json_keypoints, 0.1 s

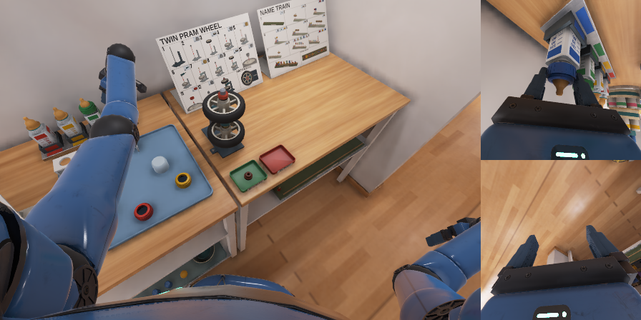R 367 -642 711, 0 0 -100, 0 100 0, 94. L 715 589 907, 8 61 -79, -99 13 0, 53. Base. Head 7 55. Camera 102 9 1447, 57 7 -82, 12 -99 0
{"right": {"points": [367.4, -642.2, 830.6, 367.3, -699.2, 710.6, 367.3, -585.2, 710.6]}, "left": {"points": [705.3, 516.3, 1001.7, 679.3, 593.8, 906.7, 751.4, 584.1, 906.9]}, "base": [0.0, 0.0, 0.000], "head": [0.124, 0.959]}

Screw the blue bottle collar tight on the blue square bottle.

{"right": {"points": [367.2, -642.3, 830.6, 367.1, -699.3, 710.6, 367.1, -585.3, 710.6]}, "left": {"points": [705.8, 516.6, 1001.6, 683.2, 593.3, 906.4, 748.0, 584.6, 906.4]}}
